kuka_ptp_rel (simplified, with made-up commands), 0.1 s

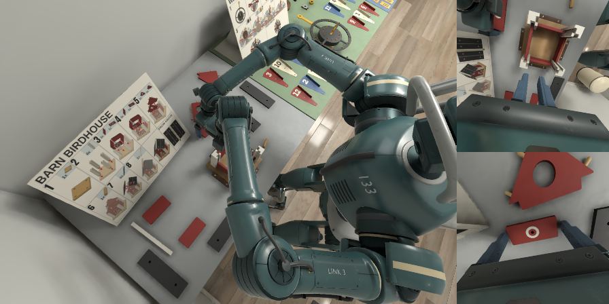R joints 92 30 -113 78 -84 69 74, 536 -179 13, 0 0 -100, -47 -88 0, 108. L joints 111 11 -100 85 -69 86 -42, 450 -12 211, 0 0 -100, -91 41 0, 20. Torso joints 402. Base. Camera 443 249 819, -1 -38 -92, -97 -21 10

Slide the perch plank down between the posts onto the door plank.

R: GRIP(68.2)
